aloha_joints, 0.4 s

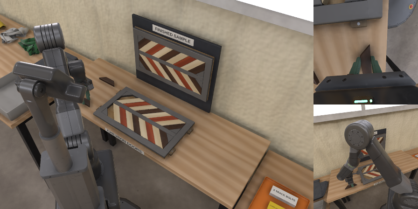R joints -5 43 96 0 42 145, 523 -22 21, 0 0 -100, -65 76 0, 30. Torso joints 478. Base. Camera -690 -170 1124, 70 -15 -70, -21 -98 -1
[-0.095, 0.749, 1.668, -0.005, 0.727, 2.536, 0.27, 0.478, 0.000, 0.000, 0.000]

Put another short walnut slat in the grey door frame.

[-0.091, 0.665, 1.658, -0.005, 0.821, 2.483, 0.18, 0.478, 0.000, 0.000, 0.000]
